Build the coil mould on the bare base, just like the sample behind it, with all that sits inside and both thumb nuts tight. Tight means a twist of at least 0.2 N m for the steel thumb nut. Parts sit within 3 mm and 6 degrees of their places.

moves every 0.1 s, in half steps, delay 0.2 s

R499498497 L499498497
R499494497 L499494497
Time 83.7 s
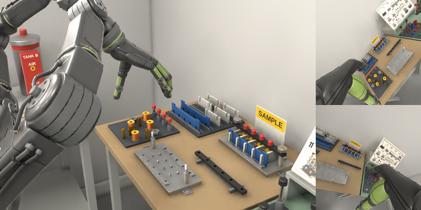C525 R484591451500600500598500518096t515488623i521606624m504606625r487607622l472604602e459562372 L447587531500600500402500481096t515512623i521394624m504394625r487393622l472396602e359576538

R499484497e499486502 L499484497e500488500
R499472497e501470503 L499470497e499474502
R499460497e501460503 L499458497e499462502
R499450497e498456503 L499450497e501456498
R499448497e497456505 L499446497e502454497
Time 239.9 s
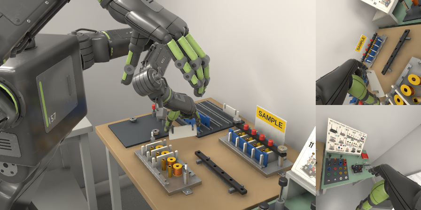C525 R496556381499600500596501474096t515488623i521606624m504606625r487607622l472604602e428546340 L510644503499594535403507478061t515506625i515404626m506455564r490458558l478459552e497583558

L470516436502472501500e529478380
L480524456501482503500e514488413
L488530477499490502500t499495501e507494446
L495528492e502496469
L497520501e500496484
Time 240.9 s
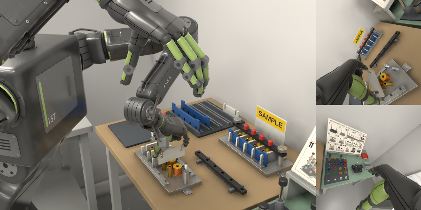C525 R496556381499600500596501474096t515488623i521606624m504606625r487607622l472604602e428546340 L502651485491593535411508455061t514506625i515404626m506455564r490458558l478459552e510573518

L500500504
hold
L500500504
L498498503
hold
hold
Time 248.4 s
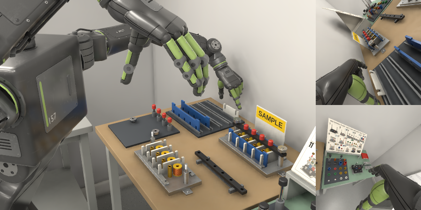C525 R496556382499600500596501474096t515488623i521606624m504606625r487607622l472604602e428547340 L561658580517598511452498588069t515510623i515397624m506456574r490460566l478461560e476585578

hold
hold
L497496498
L496494495
hold
hold
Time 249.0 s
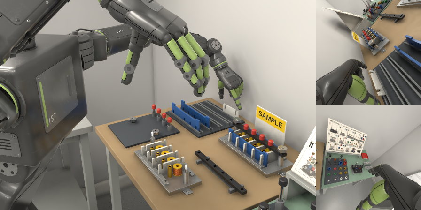C525 R496556382499600500596501474096t515488623i521606624m504606625r487607622l472604602e428547340 L561658580517598511452498588069t515510623i515397624m506456574r490460566l478461560e477586578

hold
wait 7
L498506499
L498514499e508518495
L499518497e508520495
L498520499e506516494
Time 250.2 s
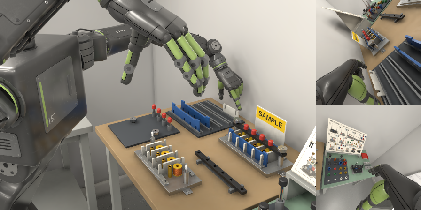C525 R496556382499600500596501474096t515488623i521606624m504606625r487607622l472604602e428546340 L561660580517598511452498588069t515510623i515397624m506456574r490460566l478461560e477586578

L498514499e505516496
L497506501e502508497
hold
hold
hold
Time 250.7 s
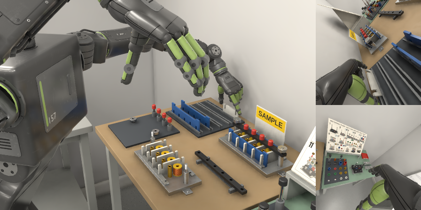C525 R496556382499600500596501474096t515488623i521606624m504606625r487607622l472604602e428546340 L561664580517598511452498588069t515510623i515397624m506456574r490460566l478461560e477590577

L499498497t500491501i500509501
hold
L497498498
Lt500497501
Lt500493502i500507502m500500498r500500498l501500498
Lt500491502i500509502m500500497r500500497
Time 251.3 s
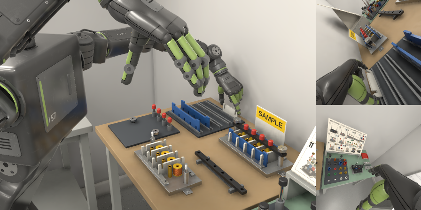C525 R496556382499600500596501474096t515488623i521606624m504606625r487607622l472604602e428546340 L561664580517598511452498588060t515505624i515403625m506456574r490460566l478461560e478590577

Lm500500497l501500497
Lt501491501m500500497r500500497
Lm500500497r500500497l500500498
Lm500500497r500500497l500500498
hold
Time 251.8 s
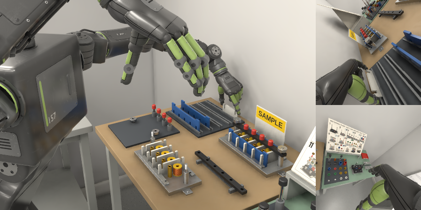C525 R496556382499600500596501474096t515488623i521606624m504606625r487607622l472604602e428546340 L561664580517598511452498588059t515504625i515403626m506456570r490460562l479461556e478590577

Lm500500497r500499498l500499498
hold
L498484499
L498462499m500499498r499499498l500499498
L491442488500496500500
L481432470500488500500
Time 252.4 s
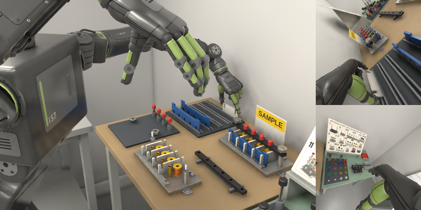C525 R497556382499600500596501474096t515488623i521606624m504606625r487607622l472604602e428546340 L561662580517598511452498588059t515504624i515403626m506456566r490459559l479460553e477589577

L469440447498478499500
L458460426498470499500
L452478416498466499500
L453488411498464499500
L453492411498466499500
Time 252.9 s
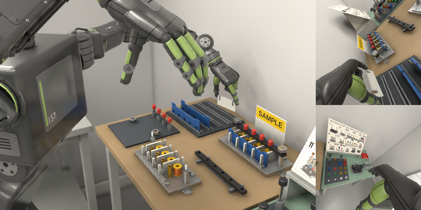C525 R496556382499600500596501474096t515488623i521606624m504606625r487607622l472604602e427546340 L556650570516598514439499579060t515504624i515403626m506455564r490458557l478459552e463583586

L453492411497466498500
L453492414498464499500t499492501r500499500
L451494410498462499500
L451494410499462497500
L453494411499462497500
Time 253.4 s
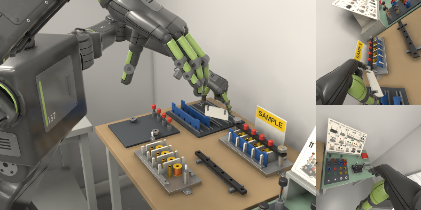C525 R496556381499600500596501474096t515488623i521606624m504606625r487607622l472604602e428546340 L543648546513598517416501555060t515504624i515403626m506455564r490458557l478459552e453583589

L454492410499462497500
L454492412500462496500
L453494411501462498500e602500449
L451494410501462498500
L453492411501462498500
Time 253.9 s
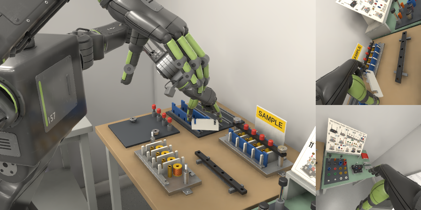C525 R496556381499600500596501474096t515488623i521606624m504606625r487607622l472604602e428546340 L529646519509597520402505519060t514504624i515403626m506455564r490458557l478459552e466584584

L453494411503462499500
L451496413503462499500
L450496412503464499500e596504357
L453500414502464501500e580476345
Re503504499 L459504420504466500500e560460347
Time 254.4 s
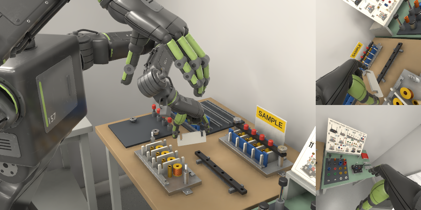C525 R496556381499600500596501474096t515488623i521606624m504606625r487607622l472604602e428546340 L517645497505597523401508487060t514504624i515403626m506455564r490458557l478459552e497587558

Re497496501 L463512434504472500500e536464368
L472518453502478501500e518476404
L481524473500486500500e507490437
L490522489500494500500e503496467
L496516500e500498484
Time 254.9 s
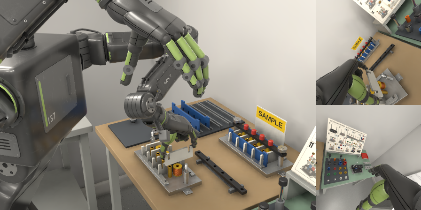C525 R496556381499600500597501474096t515488623i521606624m504606625r487607622l472604602e427546340 L506648476499597526409510459060t514504624i515403626m506455564r490458557l478459552e511580522

L499506502
hold
hold
L499498502
hold
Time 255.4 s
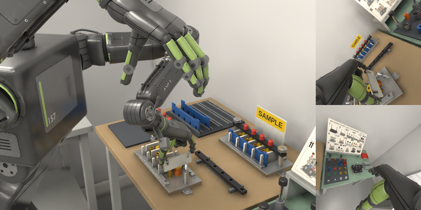C525 R496556381499600500596501474096t515488623i521606624m504606625r487607622l472604602e427546340 L506651475499597526410510458060t514504624i515403626m506455564r490458557l478459552e511579517

hold
L500500504
hold
hold
L498498503
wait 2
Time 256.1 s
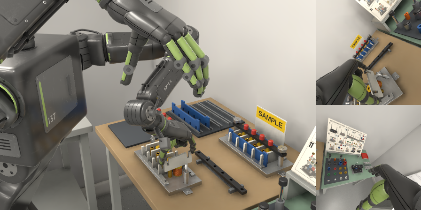C525 R496556381499600500596501474096t515488623i521606624m504606625r487607622l472604602e427546340 L506652476499597526410510458060t514504624i515403626m506455564r490458557l478459552e511579517

L499498502
L499498502500498500500
hold
hold
hold
hold
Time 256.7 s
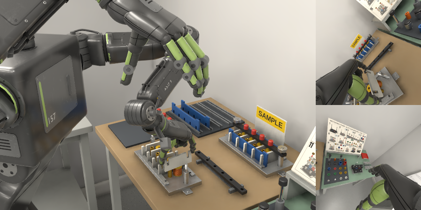C525 R496556381499600500596501474096t515488623i521606624m504606625r487607622l472604602e427546340 L506652476498597526410510457060t514504624i515403626m506455564r490458557l478459552e511580518

hold
L501502503497500501500e499494502
L500506504496498500500t501492501e499492502
L500506504496496500500e499492502
L500508504e501484498
L501514503e500486488
L500522500498500499500e500490481
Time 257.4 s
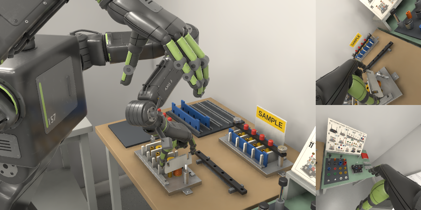C525 R496556381499600500596501474096t515488623i521606624m504606625r487607622l472604602e427546340 L506653476498597523411509455060t515504624i515403626m506455564r490458557l478459552e511578518

L497524501e501498487
L499518502
L498516503
L496510502
L496504500
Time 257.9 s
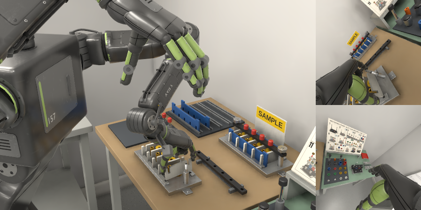C525 R496556381499600500596501474096t515488623i521606624m504606625r487607622l472604602e427546340 L507659476498597523411509455060t515504624i515403626m506455564r490458557l478459552e511577514

L496502500
L496500500
L495500501
L495502501
L497502501499500502500
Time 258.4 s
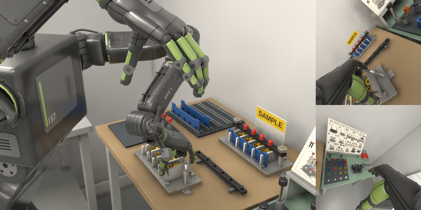C525 R496556381499600500596501474096t515488623i521606624m504606625r487607622l472604602e427546340 L506661476498597523411509455060t515504624i515403626m506455564r490458557l478459552e511578514

L499502502498500503500
L501504503496500507500
L504504505495500509500
L504502505495500509500
hold
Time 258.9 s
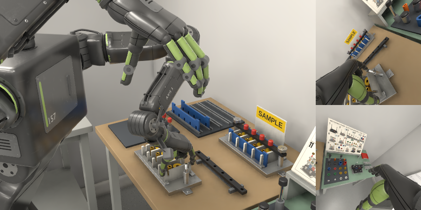C525 R496556381499600500596501474096t515488623i521606624m504606625r487607622l472604602e427546340 L506662476495598521411505455059t515503624i515402625m506455564r490458557l478459552e511579515

hold
hold
Lt499493501i501509501
hold
L499498502
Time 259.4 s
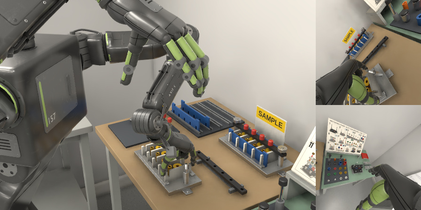C525 R496556381499600500596501474096t515488623i521606624m504606625r487607622l472604602e427546340 L506662476492598519411501455059t515503624i515403625m506455564r490458557l478459552e511579518

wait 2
Lt500496501i500504501
Lt500499500i500499500
Lt500502500i500498500
L499498502500498500500t500504500i500496500
Lt500508498i500492498m500501502r500500502l500500502
L499496502500500500500m500501505l501502503
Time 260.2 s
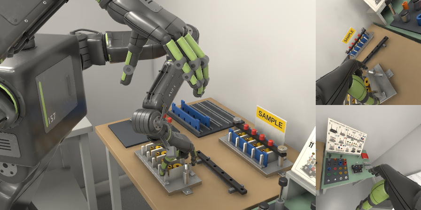C525 R496556381499600500596501474096t515488623i521606624m504606625r487607622l472604602e427546340 L507662476492598519411501455063t514506624i515401625m506455564r490458557l478459552e511579518

L498480503500502500500t501503499i500497499m500500506r500503504l501503503
L498460503m500500506r500502504l500502503
L499440502i500498499m500500505r500502504l500500502e496456511
L499426502r500500502l500500502
L497424501r500500502l501500502e490444513
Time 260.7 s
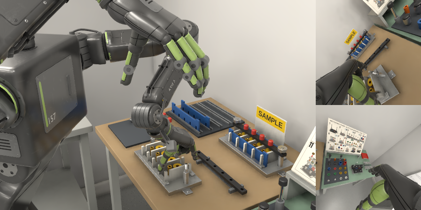C525 R496556381499600500596501474096t515488623i521606624m504606625r487607622l472604602e427546340 L507656476492598519411501455072t515512623i515395624m506456571r490460562l478461556e511576519

L496430502r500500502e485434505
L499440502r500500502l501500502e485440505
L499452502e488458509
L499464502l500500501e490470506
L498474503e491474504
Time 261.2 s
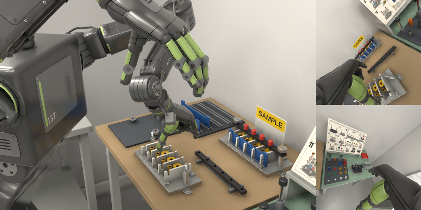C525 R496556381499600500596501474096t515488623i521606624m504606625r487607622l472604602e427546340 L507638476492598519411501455072t515512623i515395624m506456574r490460565l479461559e508560521

L498484503
hold
hold
hold
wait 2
B498494508
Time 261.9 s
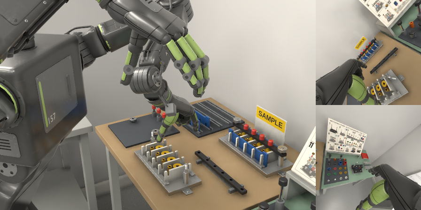C525 R496556381499600500596501474096t515488623i521606624m504606625r487607622l472604602e427546340 L507633476492598519411501455072t515512623i515395624m506456574r490460566l479461559e506555522

B495483523
L495498497 B491471540
B488461552
B487453561
B486450565
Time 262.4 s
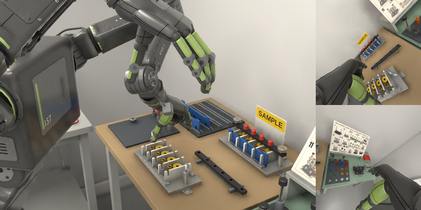C525 R499556383499600500598501482096t515488623i521606624m504606625r487607622l472604602e431546335 L500634478490598518415501447072t515512623i515395623m506456574r490460566l479461559e498555523

B487451564
B488456559
B490465548
B493476533
B497489516
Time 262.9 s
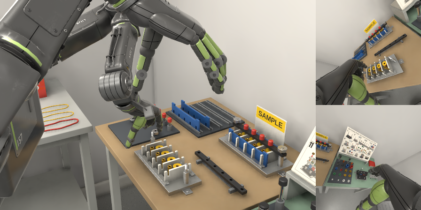C525 R502556379499600500600501504096t515488623i521606624m504606625r487607622l472604602e448546321 L483633473486598516428502430072t515512623i515395624m506456574r490460566l479461559e469555518

hold
hold
hold
hold
hold
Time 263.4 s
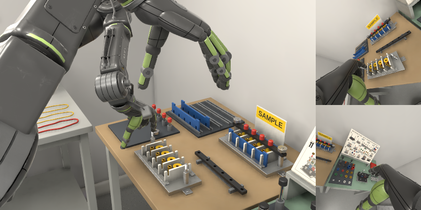C525 R504556382499600499599501510096t515488623i521606624m504606625r487607622l472604602e454545318 L479634474485598515433501426072t515512623i515395624m506456574r490460566l479461559e461555517

hold
hold
hold
hold
hold
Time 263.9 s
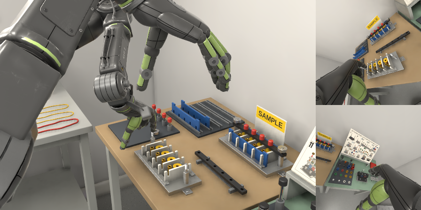C525 R503556380499600500599501510096t515488623i521606624m504606625r487607622l472604602e453546318 L479633473485598515433501426072t515512623i515395624m506456574r490460566l479461559e462555516

hold
Lm500500501
Li502500500m499500509
Li505499501m498490532
Li507499501m499460547
Li506500501m500447539
